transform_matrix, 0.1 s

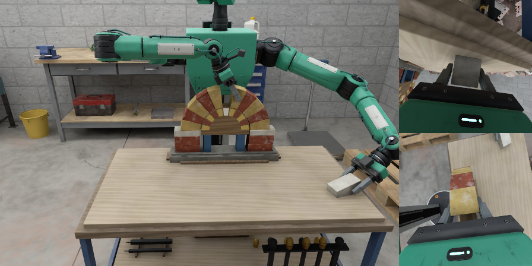R 404 39 295, 0 49 -87, 100 0 0, 52. L 668 412 43, 21 -77 -61, 96 26 0, 62. Base. Camera 1513 -155 661, -90 4 -43, 4 100 0
right matrix: 0.000 1.000 0.004 0.404 0.869 -0.002 0.495 0.039 0.495 0.004 -0.869 0.295; gripper: 0.052
left matrix: -0.162 0.964 0.209 0.668 0.585 0.264 -0.767 0.412 -0.795 -0.002 -0.606 0.043; gripper: 0.062
base: 0.000 0.000 0.000

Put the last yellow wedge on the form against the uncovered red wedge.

right matrix: 0.000 1.000 0.004 0.404 0.870 -0.002 0.494 0.040 0.494 0.003 -0.870 0.294; gripper: 0.070
left matrix: -0.162 0.965 0.208 0.668 0.584 0.264 -0.768 0.413 -0.796 -0.003 -0.606 0.043; gripper: 0.022
